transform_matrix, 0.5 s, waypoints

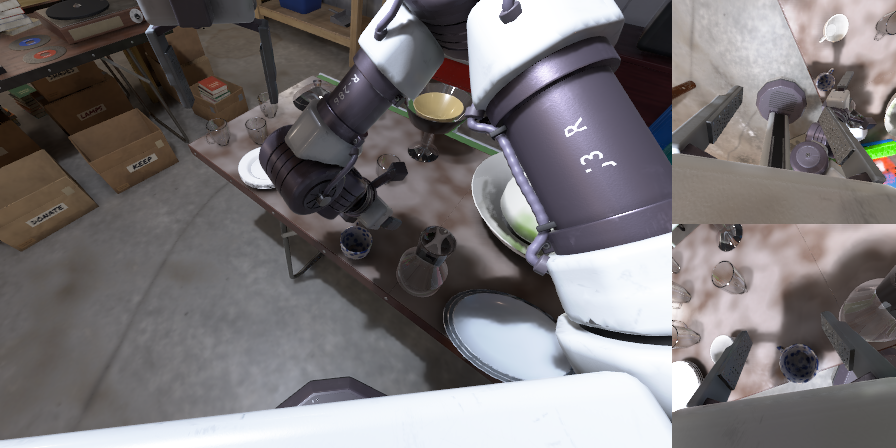R 495 -134 878, 42 -47 -78, -83 -54 -13, 94. L 505 101 1136, 0 0 -100, 0 -100 0, 104. Camera 128 -6 1342, 58 -6 -81, -10 -100 0
right matrix: 0.362 -0.830 0.424 0.495 -0.699 -0.543 -0.466 -0.134 0.617 -0.127 -0.776 0.878; gripper: 0.094
left matrix: 1.000 -0.001 -0.002 0.505 -0.001 -1.000 0.001 0.101 -0.002 -0.001 -1.000 1.136; gripper: 0.104

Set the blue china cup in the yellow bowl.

right matrix: 0.498 -0.743 0.447 0.466 -0.550 -0.669 -0.499 -0.079 0.670 0.003 -0.743 0.838
left matrix: 1.000 -0.001 -0.001 0.505 -0.001 -1.000 0.001 0.101 -0.001 -0.001 -1.000 1.135
